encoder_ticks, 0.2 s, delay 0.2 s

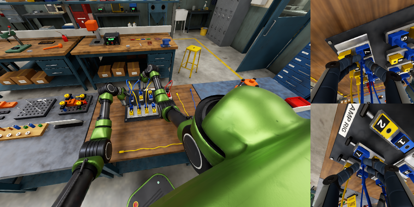R joints 23 47 61 37 -73 153, 758 -395 108, 8 30 -95, -98 -15 -14, 12, tips 0 -15 145, 12 10 145, -12 18 146. L joints -30 51 54 32 -66 159, 660 -224 110, -15 -26 -95, 59 -80 13, 13, tips 0 15 145, 12 -11 145, -12 -19 146. Torso joints 589. Base. Head -38 48. Camera 98 -50 732, 52 -41 -75, -61 -79 0
2311,2584,2742,2468,1214,3794,12,0,-15,145,12,10,145,-12,18,146,1706,2628,2662,2412,1294,3857,13,0,15,145,12,-11,145,-12,-19,146,589,0,0,2048,1619,2599

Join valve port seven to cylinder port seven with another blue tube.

2303,2584,2756,2441,1206,3798,14,0,-16,145,12,14,146,-12,16,146,1699,2632,2666,2387,1287,3862,15,0,16,145,12,-14,146,-12,-16,146,589,0,0,2048,1620,2599
